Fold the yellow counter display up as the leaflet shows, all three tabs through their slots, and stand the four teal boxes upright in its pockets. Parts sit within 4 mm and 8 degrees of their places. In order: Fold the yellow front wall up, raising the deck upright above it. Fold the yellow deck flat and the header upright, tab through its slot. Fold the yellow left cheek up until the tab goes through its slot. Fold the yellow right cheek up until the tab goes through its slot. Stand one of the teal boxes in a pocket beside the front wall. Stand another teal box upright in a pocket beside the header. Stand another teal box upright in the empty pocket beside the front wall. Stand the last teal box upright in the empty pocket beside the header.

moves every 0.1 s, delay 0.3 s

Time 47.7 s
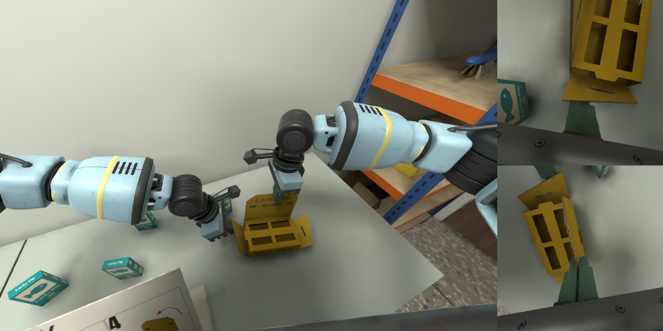C544 R517606324494600498483501599001e595549301 L486633313541591507518500402000e399548287

L492509498
R500502500
L500500500
hold
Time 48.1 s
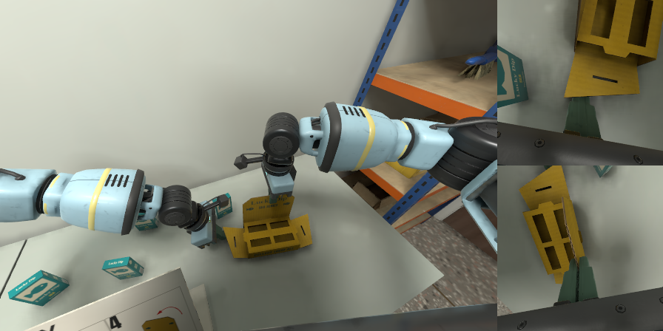C544 R515607324501600500483500598001e589548303 L478641311541591507518500402000e394551284

R500502500499500500525
hold
hold
R500501500
R501499500501500501500
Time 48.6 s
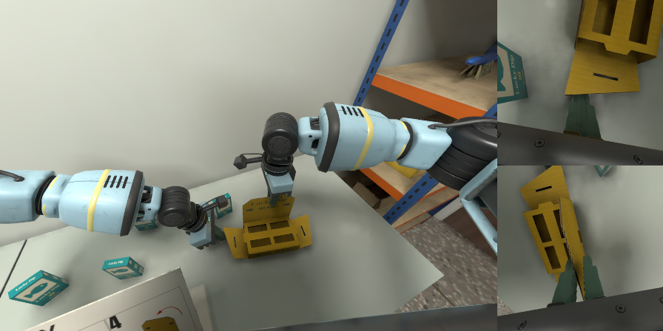C544 R515608324501600499483501598018e589548303 L478641311541591507518500402000e394552284

R504491501502500503500 L496498499501500501500
R509482502503500506496 L493496497503500502500
R517476504504499509500 L495497495506500505500
R526474506505499511489 L500499494509500508500
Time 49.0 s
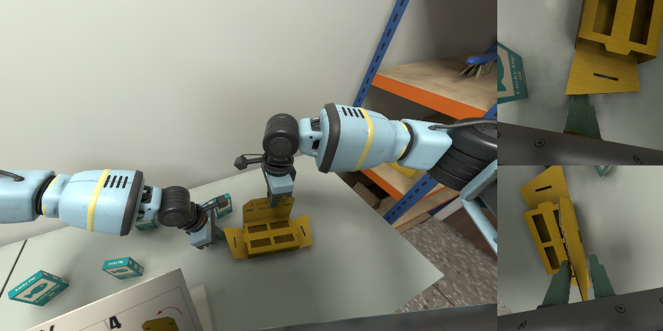C544 R515607324500600500483500598026e589548303 L478641311541591508518500402000e394552284

R532485507505499510500 L504499495510499509500
R535501507503499507497 L504499496508499508500
R536518507e530509479 L503499497506499506500
R536529507e526510480 L501499499504499503500
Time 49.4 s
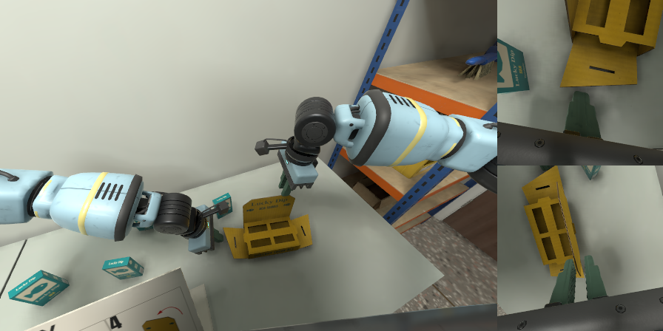C544 R524597326486599507482491598014e602546298 L477640309533593517517512402000e394550284

R534537505e521513482 L501500499502500501500
R532539503 L500500500
R529541499501500501500
R524542495502500503503
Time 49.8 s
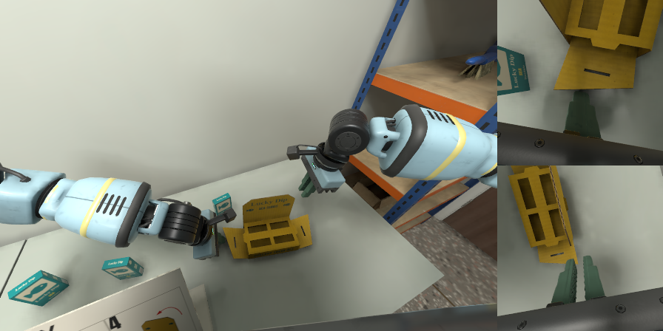C544 R539606329482598508482489598011e616550288 L478639308526593525518521404000e397551286

R515543489503500505500
R507540484504499508493
R502531485504499508500
R500521488503500506486
